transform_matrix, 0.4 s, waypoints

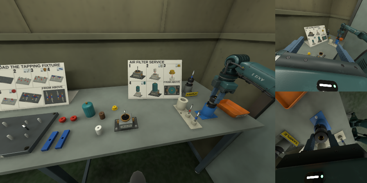R 535 -438 127, 0 1 -100, -98 18 0, 41. L 278 279 384, 74 -67 -7, -68 -73 -12, 110. Base. Head 0 33. Camera 118 0 446, 84 0 -54, 0 -100 0
right matrix: -0.183 -0.983 0.000 0.535 -0.983 0.183 0.005 -0.438 -0.005 0.001 -1.000 0.127; gripper: 0.041
left matrix: -0.027 -0.676 0.737 0.278 -0.133 -0.728 -0.673 0.279 0.991 -0.116 -0.070 0.384; gripper: 0.110
base: 0.000 0.000 0.000
head: 0.002 0.575

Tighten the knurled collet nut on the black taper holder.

right matrix: -0.183 -0.983 0.000 0.535 -0.983 0.183 0.005 -0.439 -0.005 0.001 -1.000 0.128; gripper: 0.052
left matrix: -0.026 -0.676 0.737 0.278 -0.133 -0.728 -0.673 0.279 0.991 -0.116 -0.070 0.384
